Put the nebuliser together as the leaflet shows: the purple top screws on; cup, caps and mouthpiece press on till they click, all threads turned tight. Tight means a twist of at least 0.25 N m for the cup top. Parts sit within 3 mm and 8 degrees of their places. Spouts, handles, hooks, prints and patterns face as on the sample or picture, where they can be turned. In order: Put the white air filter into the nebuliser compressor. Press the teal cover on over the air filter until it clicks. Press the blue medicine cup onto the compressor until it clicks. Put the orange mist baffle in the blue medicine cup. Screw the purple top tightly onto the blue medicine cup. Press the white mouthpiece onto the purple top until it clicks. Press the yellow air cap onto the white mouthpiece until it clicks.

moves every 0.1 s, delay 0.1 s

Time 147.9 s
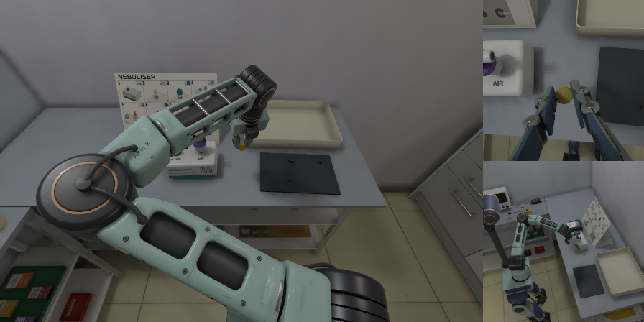C549 R496625382490593535595499530024e453560285 E501549

R445473518501492501500e501495496
R447478518501492501500e501497500
R453485516501494501500e501500503
R462494513501496502500e500502503
R475502508
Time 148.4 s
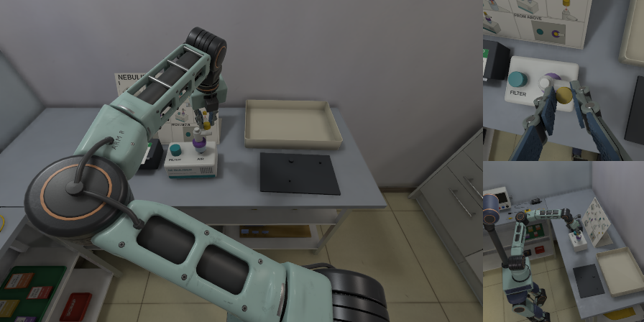C549 R469612390485593534591499542024e453558284 E501549

R488506504501499501500
R496505502
hold
hold
hold
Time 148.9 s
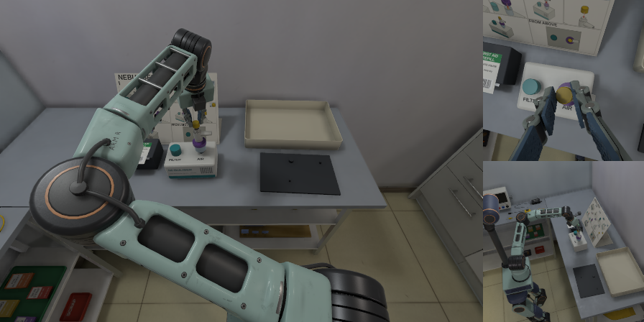C549 R459613393483592535589500545024e453559284 E501549

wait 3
R500501500
R500503500499500499500
R499504500
R499504500499500499500
R500504500
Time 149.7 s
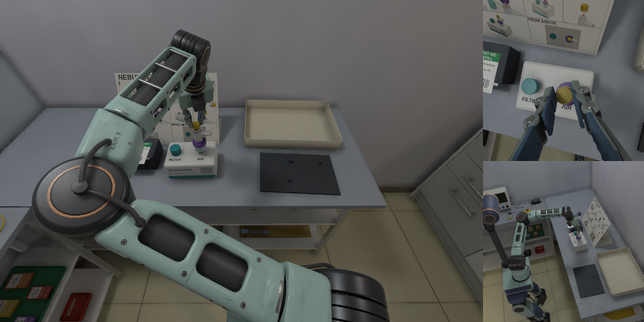C549 R459614393484593534589499545024e453560285 E501549

R501504500
R500504500
R500504499
R500504499
R500504500
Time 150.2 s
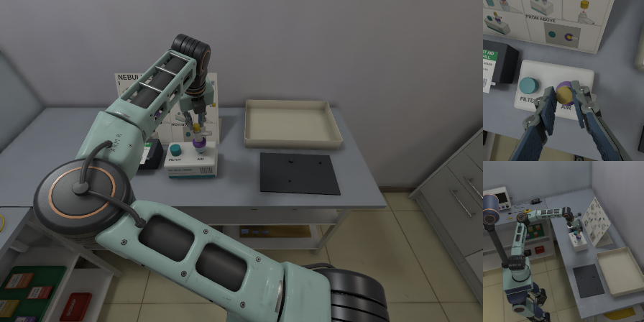C549 R459616393484593534589499545024e452561285 E501549

R500504500
R500504500
R500503500
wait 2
R500504500
R500507499
